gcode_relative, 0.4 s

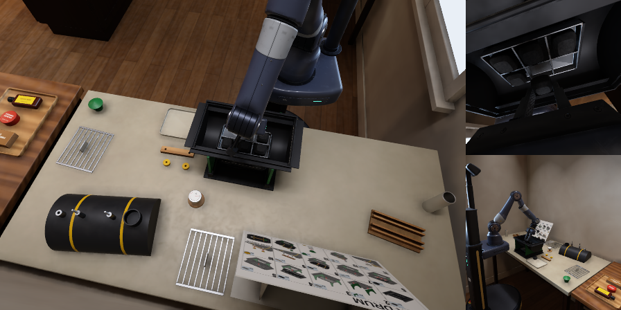R 332 -172 917, -52 10 -85, -18 -98 0, 37. Base. Camera 818 -218 1630, -47 0 -88, -3 100 1

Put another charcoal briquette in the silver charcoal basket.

G91 G1 X0.9 Y-1.1 Z-22.3 A0.0 B0.0 C-0.5 S0.4
